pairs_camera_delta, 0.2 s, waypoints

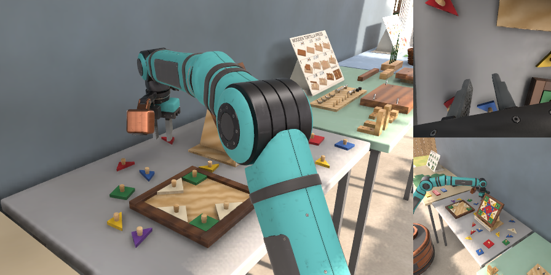R -134 -5 1142, 3 88 48, 95 12 -28, 34. Base. Camera 526, 1 -92 -39

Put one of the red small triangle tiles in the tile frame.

position x=-1 y=-21 z=+67 rotation rx=+2.7 ry=-3.4 rz=-2.1 | base forward=+0 left=+0 turn_left=+0.0
